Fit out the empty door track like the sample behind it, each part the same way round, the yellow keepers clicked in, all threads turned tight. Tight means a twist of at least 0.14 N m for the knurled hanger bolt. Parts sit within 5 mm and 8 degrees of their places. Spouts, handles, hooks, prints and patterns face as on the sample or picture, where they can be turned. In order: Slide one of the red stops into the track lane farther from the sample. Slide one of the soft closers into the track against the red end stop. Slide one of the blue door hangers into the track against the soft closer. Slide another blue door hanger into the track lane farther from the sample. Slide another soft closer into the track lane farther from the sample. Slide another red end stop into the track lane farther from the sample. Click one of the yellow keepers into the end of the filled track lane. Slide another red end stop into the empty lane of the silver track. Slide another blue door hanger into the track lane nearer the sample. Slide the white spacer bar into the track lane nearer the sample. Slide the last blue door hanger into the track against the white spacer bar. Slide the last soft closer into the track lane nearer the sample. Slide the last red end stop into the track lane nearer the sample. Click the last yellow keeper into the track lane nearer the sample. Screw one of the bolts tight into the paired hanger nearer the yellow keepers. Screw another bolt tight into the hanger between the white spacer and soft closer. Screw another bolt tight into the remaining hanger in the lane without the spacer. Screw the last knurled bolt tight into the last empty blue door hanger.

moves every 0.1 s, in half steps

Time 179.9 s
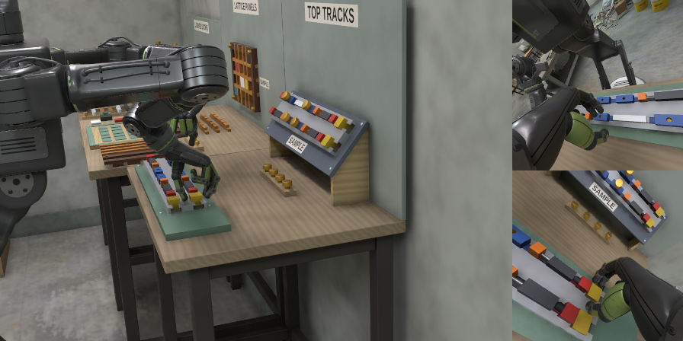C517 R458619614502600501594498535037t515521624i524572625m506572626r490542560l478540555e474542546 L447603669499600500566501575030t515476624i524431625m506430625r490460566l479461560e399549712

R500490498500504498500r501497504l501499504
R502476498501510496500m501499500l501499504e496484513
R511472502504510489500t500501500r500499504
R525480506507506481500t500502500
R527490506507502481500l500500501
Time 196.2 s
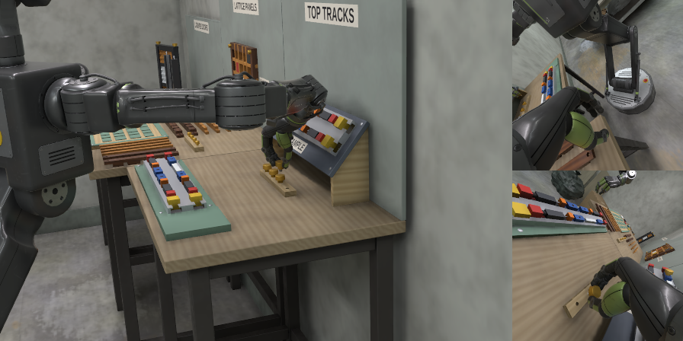C517 R509610638507598521431489571017t516531624i523562624m506563625r490542557l478541551e490557547 L361615725499600499479501598030t515476624i524431625m506430625r490460566l479461560e298560712

R462498506500464500500e507492529
R457496507500464500500
R451496508500464500500t502526490i498488496m501486494l500500499
R449498508500462500500t501518494i499492498m501490496r500501499l500501499
R449498508500462500500t500516495i499493498m501491496
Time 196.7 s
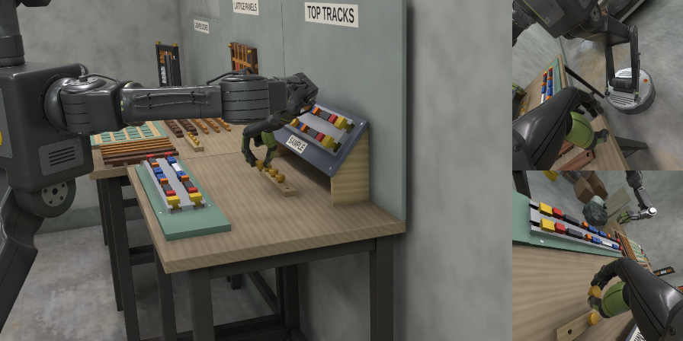C517 R496610640499597522410489543017t515531624i523562625m506563625r490543556l478542551e492556554 L361615725499600499479501598030t515476624i524431625m506430625r490460566l479461560e298560711

R447498511500464500500t500514496i499494499m500492497
R449498510500464500500t500512497i499496499m500493498
R449498508500464500500t500511497
R449498508500464500500i500497499m500494497
R449498508500464500500t499510497m500494497e505494544
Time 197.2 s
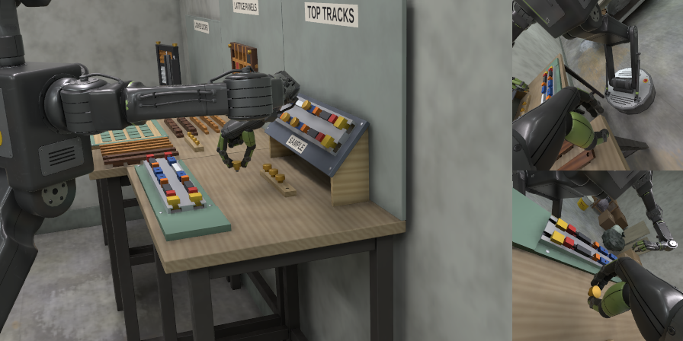C517 R481610643491598520401490506018t515530624i524563625m506563626r490544555l478542550e494556563 L361615725499600499479501598030t515476624i524431625m506430625r490460566l479461560e298560711

R449498510500464502500t499509497e503492544
R449498510500464502500t500511497i499496499
R449498508500464500500t501514496i499495498m500492497
R449496508500464500500t501517495i499494498m499491496
R449498508500464500500t501518495m499490496
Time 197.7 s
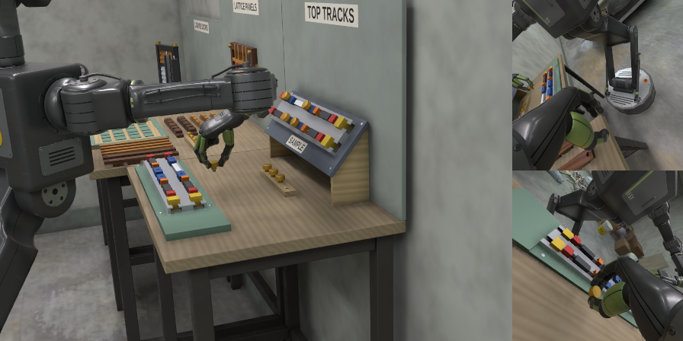C517 R466610646484597516405489471017t515531624i524562625m506563625r490544555l478542550e494555575 L360615725499600499479501598030t515476624i524431625m506430625r490460566l479461560e298560711

R449498510500464500500t501518494i499493498
R449498510500464500500e494496552
R449498508500464500500e492492552
R449496508500464500500t501516495i498494498e490494552
R449498510500464500500e487496557
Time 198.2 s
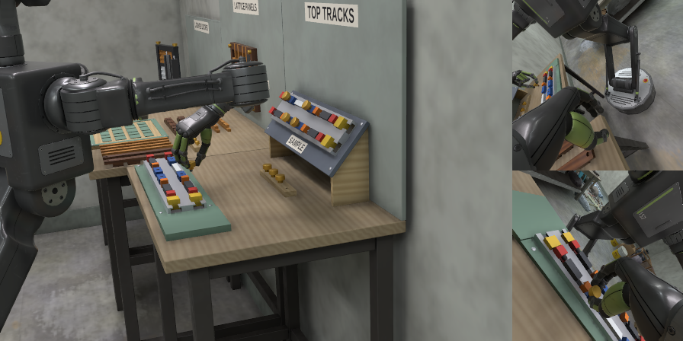C517 R452610649480597510421489440017t515531624i523562625m506563625r490544555l478542550e492554589 L360615725499600499479501598030t515476624i524431625m506430625r490460566l479461560e298560711

R449498510500464500500t501515495m500491496
R451498508500464500500
R453498508500464500500
R455498507500464500500
R459498507500464500500t501518494i499493498m500490496
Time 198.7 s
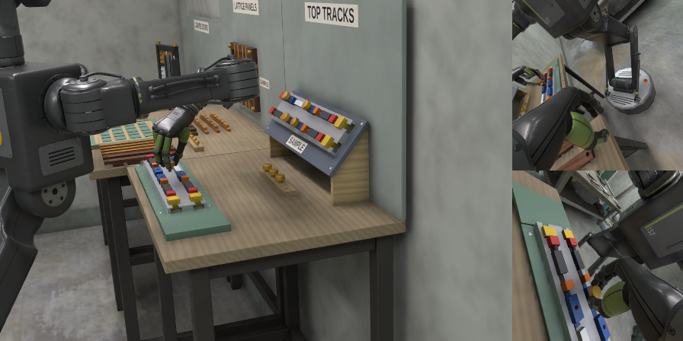C517 R439610652478598502446489416017t515531624i523562625m506563625r490544555l478542550e487554605 L360615725499600499479501598030t515476624i524431625m506430625r490460566l479461560e298560711

R466498505500464500500e475496549
R474498504502464500500e476494542
R482502503502464502500e476498540
R490506500500466502500
R496506499500476500500
